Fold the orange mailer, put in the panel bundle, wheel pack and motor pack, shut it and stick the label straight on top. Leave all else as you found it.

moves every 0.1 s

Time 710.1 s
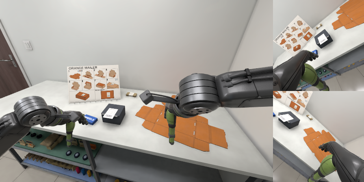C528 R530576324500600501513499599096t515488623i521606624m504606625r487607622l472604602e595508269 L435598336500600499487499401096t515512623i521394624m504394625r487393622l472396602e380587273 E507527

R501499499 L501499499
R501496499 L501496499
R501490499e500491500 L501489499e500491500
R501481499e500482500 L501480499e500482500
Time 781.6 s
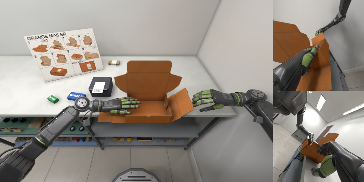C547 R578615329434574509425433502056t515512625i521582626m504583625r488584621l472586609e620594255 L484634328554584498418552476029t557396574i526359600m504347602r483355597l460378586e398611264 E500547

R496514500i500502500 Lt500500501
R498503500 Lt501501500l501505505
R499499500500500500500
Lt499500501
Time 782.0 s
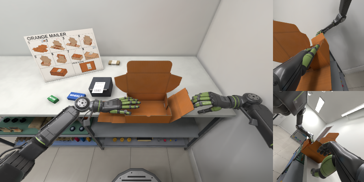C547 R577619329431571509428430501059t515510624i521584626m504584625r488584621l472586609e618597256 L484634328554584498418552477030t559398574i526359600m504347602r483355597l460378585e398611264 E500547

Lt496499501
hold
R494498500500500500500 Lt498500501l500505506
R484496500501501502500 Lt498501502
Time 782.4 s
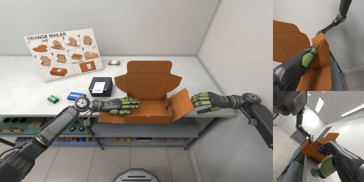C547 R576618329431571509428430501059t515510624i521584626m504584625r488584621l472586609e618597255 L484634328554584498418552476028t555396574i526359600m504347602r483355597l460377585e398611264 E500547

R475494500501501503500 Lt498501502
R472490500502502503500 Lt498500502
R472489501503503502500 Lt501501501
R473491501503503502500
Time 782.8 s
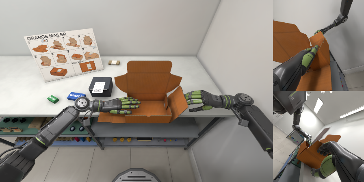C547 R563615330428568514432427501059t515510624i521584626m504584625r488584621l472586609e617600253 L484634328554584498418552477028t554396575i526359600m504347602r483355597l460377585e398611264 E500547

R473492502503503502500e498505496
R473494502502503502500
R474498504503503503500 Lt502501501
R476503507504502505500 Lt503501501
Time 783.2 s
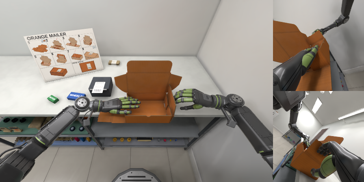C547 R552613331426564520435424501058t515510624i521582626m504584625r488584621l472586609e614603252 L484634328554584498418552476029t555396574i526358600m504347602r483355597l460377585e398611264 E500547

R476506510504502504500 Ll501506507
R475505513504503502500i499503500 Lt500500501
R479502512503504501500 Ll501506507
R489501506i500503500 Ll501505506
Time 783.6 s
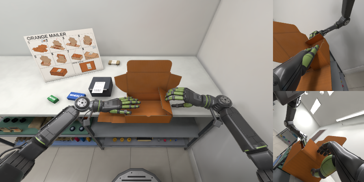C547 R543614336424560527438422499059t515510624i520584625m504584625r488584621l472586609e608609255 L484634328554584498418552477029t557396574i526358600m504347602r483355597l460376584e398611264 E500547

R496501501501501499500i500502500 Lt498500501l501506507
Lt500500501
R499501500 Lt499500501l501507508
R497501501500500496500 Ll501508508
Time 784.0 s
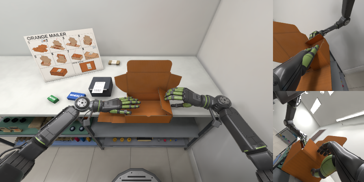C547 R543614336425560527437422499060t515510624i520585625m504584625r488584621l472586609e608609254 L484634328554584498418552477029t557397574i526358599m504347602r483355597l460376584e398611264 E500547

R493502503502502488500i501501500 Lt497500501
R491503504503503483500e514483505 Ll501506506
R491504505502502481500i501499500e514481509 Lt499500501l501507506
R491505505502502481500 Lt500500501
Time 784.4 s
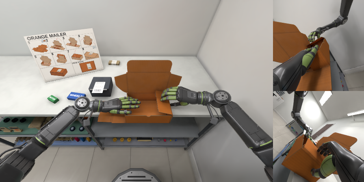C547 R540616338443575532420440499061t515510624i522586625m504584625r488584621l472586609e613603257 L484634328554584498418552476028t555396574i526358599m504347602r483355597l460379586e398611264 E500547

R492505505502502481500i500498500 Lt500501501l501507507
R494504504501501485500i500498500 Lt500501501l501507507
R497502502501500492500i500497500 Lt500501501
Lt500500501
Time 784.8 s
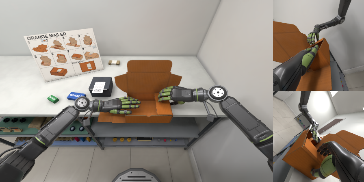C547 R539617339457583534411454499060t515510624i521585625m504584625r488584621l472586609e615599261 L484634328554584498418552476029t555396574i526358599m504347602r483355597l461379586e398611264 E500547

R500500500 Lt499500501
Ri499497501 Lt500500501
Ll501506507
R497502500499500496500t500505500i500499500m500495500r500495500l500494500
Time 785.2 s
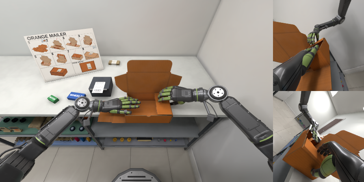C547 R539617339457583534411454499060t515510624i521585626m504584625r488584621l472586609e615599261 L484634328554584498418552477029t556396574i526358599m504347602r483355597l460379586e398611264 E500547

R492506498499500489500i500501500
R490510497497499484500t500505500m500495500r500495500l500495500 Lt500501501l501505506
R493512499495498482500t500499500i501500500m500501500
R496513500493498482500t502508499i500495499m500499500
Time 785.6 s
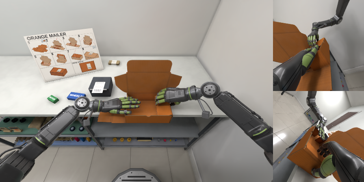C547 R537622339478593529403477499056t514511624i521585625m504581625r488578621l472580609e614595268 L484634328554584498418552477029t555396574i526358599m504347602r483355597l460376585e398611264 E500547

R499514501492498482500m500499500 Lt500500501
R502513501491498484500t502508500i500497500m500497500r500499500 Lt499500501
R504511501491499487500t501508500i500497501m500497500r500497500l500498500 Lt499500501l500507507
R505509501491500492500t500507500i500495501m500496500r500497500l500497500
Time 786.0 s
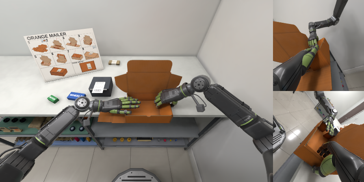C547 R539627339499599516400499499044t516520624i521580625m504578625r488576621l473578609e610593277 L484634328554584498418552477029t556396574i526358599m504347602r483355597l460377585e398611264 E500547

R506506501492500499500t500506499i500495500m500496500r500496500l500496500
R507503501494500505500t500505499i500495499m500496500r500496500l500496500
R507500501496500508500t500505499i500495499m500495500r500496500l500496500
R506499501498500509500t500504500
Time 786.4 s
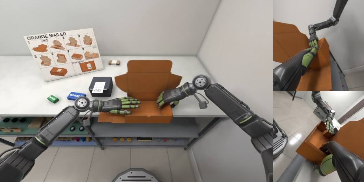C547 R541629339493599508400493499034t516526623i521576625m504575625r488573622l473574609e609593277 L484634328554584498418552477029t556396574i526358599m504347602r483355597l460377585e398611264 E500547

R505498500499500509500t500504500i500496500m500495500r500499500l500497500
R503498500500500506500t500505499i500495500m500495499r500498500
Rt500506499i500494500m500494499l500497500
Rt500507499i500494499m500494499l500497500
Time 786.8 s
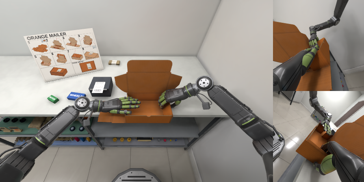C547 R542628339484598507401484499024t516532623i521571625m504570625r488571622l473570609e610595275 L484634328554584498418552477029t556396574i526358599m504347602r483355597l460377585e398611264 E500547

Rt500508499i500494499m500494499r500498499l500497500 L500499500500500500500
Rt501509498i500494499m500494499l500497500 Ll500505506
R499499499t501510497i500493499m500494499r500498500l500497500
R499499499t501512496i500493498m500493498r500499500l500497500 Lt500500499l500503503
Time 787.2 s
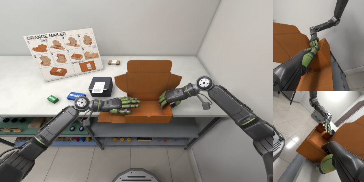C547 R542628339484598507401484499018t516534623i521567625m504567625r488569621l473566609e610595275 L484633328554584499418553477029t555396575i526358599m504347602r483355597l460379588e398611264 E500547

Rt501513495i500492498r500499500 Ll500503502
Rt501514495m501493498r500498500l500498500 Ll500501501
Rt501515495i500492498 L499504497498500501500t501500500l500502501
R498497500500500501500t501516495 L499508495496500502500i501497497l500501501
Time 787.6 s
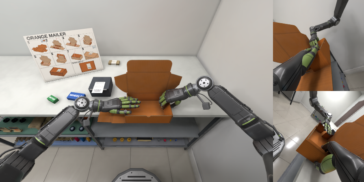C547 R542629339484598507401484499016t516535622i521566624m504566625r488567621l473565609e610595275 L484634328554584499418552477029t556396574i526358599m504347602r483355597l460379587e398611263 E500547

R498496500500500502500t501517494i499492498m500493498r500498500 L498513493495501503500t501500500l500501501
R499496500500500504500t501519493i499491498m500493498 L498512494495501503500t499500500i500498497l500503503
R500496500500501504500t502521492i499490497m500492497r500498500l500499500 Ll500504504
R500496500500501503500i500490497r500498499 Lt500501502i500501501l500504505
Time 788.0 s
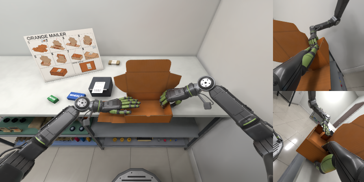C547 R542627339480598507402480499014t516536622i521565625m504565626r488566621l473565609e610595274 L483634327553584496418551476029t554395573i527356596m504347602r483355597l460375582e398611264 E500547

Rt502522491i500489497m500491497r500497499l500498500 Lt500501502i500501501
Rt502522491 L499510496t501502503
Rt502523490i499488496l501497499 Lt501502503
R498499500t503524489m500491496 Lt502502503l500506507
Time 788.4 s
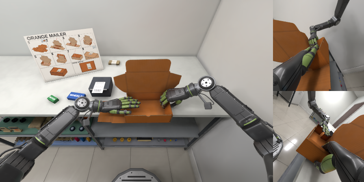C547 R542627339480598507402480499013t516536622i521564625m504564626r488565621l473565609e610595274 L483634327553584496418551475029t555395573i527357597m504347602r483355597l460374581e398611264 E500547

R498498500500500501500t503525489r500497499 Ll500506508
R500497500500500503500t503526488i500487496l500498500 Lt501502503l500506508
R500496500500501504500 Lt502503503l500508509
R500497500500501503500t503527487i500486495m501490495 Ll500509510
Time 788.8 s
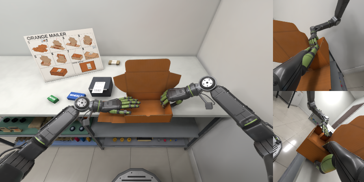C547 R543627339477597506403477499012t515537622i521564625m504564626r487565621l472566610e610595274 L483634328554584497418551476030t556396574i527357597m504347602r483355597l460375582e398610264 E500547

Lt501502503l500509511
Rt504528486i499485494m501489495r501496499l501496499 Ll500509510
Lt501501502
Rt504529485i499484494 Lt500501502l500509510
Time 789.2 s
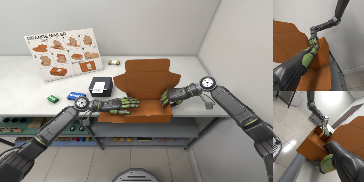C547 R543627339476597506403476499011t516538622i521563625m504564625r488565621l473565609e610595274 L483634328554584497418552476030t556397575i527357597m504347602r483355597l460376584e398611264 E500547

Lt501502502l500509510
Rt504530484m500488495r500496499 Lt501501501
R501497500500501503500 Ll500509510
R503496501500501504500 Lt501501501l500510510
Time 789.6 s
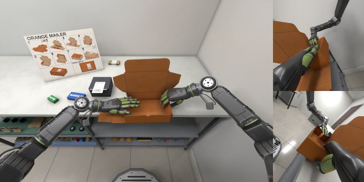C547 R543626339475597506403475499010t516538621i520563625m504564626r488565621l473566609e610595274 L483634328554584498418552476030t556397575i527357597m504347602r483355597l460375583e398611264 E500547

R502496501500501503500
Rt504529485i500483493r500494498 Lt500500501
Ll501511510
Lt501501500
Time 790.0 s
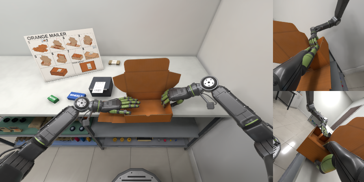C547 R543626339473596506404473499010t516539621i521564625m504564626r487565621l473566609e611596273 L483634328554584498418552476030t556397575i527357597m504347602r483355597l460378585e398611264 E500547

Lt501501500
Lt500501500
Lt501501501
R500500500501501496500 Lt504501501l500509509
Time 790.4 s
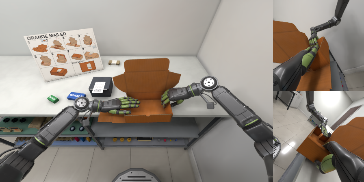C547 R543626339474596506403474498009t516539621i521563625m504564626r487565621l473566609e611596273 L483634328554584498418552476029t554396574i527357597m504347602r483355597l461378585e398611264 E500547

R498503500501501490500t504528486i499483494m501488494l500495499
R496504500500501488500 Lt501501501
R494504500500501487500 Lt500501501
R494505500500501486500t504530484i499485494 Lt500501501l500510510
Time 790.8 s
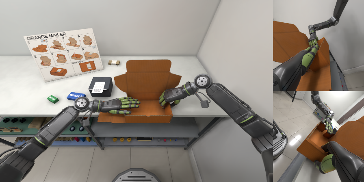C547 R542628339494600507400494499010t516537622i521561624m504562624r488562620l473562608e609593277 L483634328554584498418552476029t555396574i527357597m504347602r483355597l461378585e397611264 E500547

R494506499500500485500
R495506499500500488500t504532483i499487495m500491496r500498500 Lt500501501l500510510
R496508500500500491500 Lt502501501
Ll500510510
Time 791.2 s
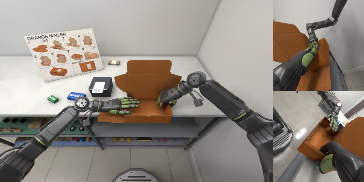C547 R542629340509599508400509499009t516536623i521560623m504560623r488560620l473562608e607592282 L483634328554584498418552476029t554396574i527357597m504347602r483355597l460378585e398611264 E500547

R498508500499500498500t504534482i500489497m500493498
R498508500
Ll500510510
Rt503528487i499492497m500495498r500499500
R497505500499500500500t501511496i500497499m500498499
R497502499499500501500t500499500i500501500m500501500r500501500l500501500 Ll501510510
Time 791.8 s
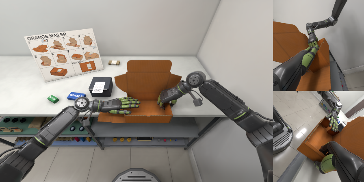C547 R542629339509599507400509499010t516535623i521560623m504560623r487560620l473562608e606592283 L483634328554584498418552476029t555396574i527357597m504347602r483355597l459377585e398611264 E500547

R498499498499500502500t500498499i500503500m500503500r500504500l500503500 Lt502501501
R500497497500500502500t500498499i500505500m500505500r500506500l500505500
R503492494500500503500t500485500i500518501m500513501r500512501l499514501
R505486491500500504500t500475500i500528501m500521501r500516501l499518501 Lt502502501
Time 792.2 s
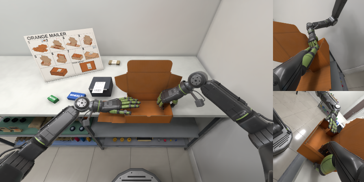C547 R542627338506600507400506499026t516527623i521569624m504568624r487567621l473569609e608591280 L484634328554584498418552477030t556396574i527357597m504347602r483355597l460377585e398611264 E500547

R506484491499500504500t499481501i500522501m501517501r500514501l500514500
R507485492498500504500t499492500i500505500m501515500r500511500 Lt501501502
R507487493498500504500i500496501m500504501l500504500
R507490495499500503500t500501500m500499500l500503500 Lt501501502
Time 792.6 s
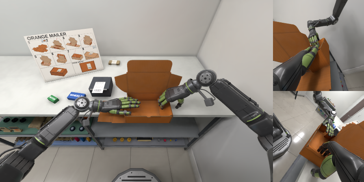C547 R544621334500600506400500499063t515509624i521587625m504588625r487583621l473583609e612589277 L484634328554584498418552476030t557397574i527357597m504347602r483355597l460377585e398611264 E500547

R504494497i500497500m500496500l500503500 Lt499500502
hold
Ll500510509
Ri500498500 Lt499501502
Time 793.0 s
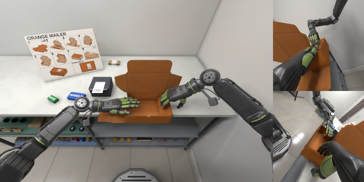C547 R546619333498600505400498499060t515510624i521585625m504585625r487584621l473587609e613589276 L484634328554584498418552476030t556396574i527357597m504347602r483355597l460378586e398611264 E500547

hold
Rt500506500i500499500m500495500r500495500l500495500 Ll500509509
R498504503501500500500 Ll500508508
R496509507502500500500t500505500m500501500r500495500l500495500 Lt499500501
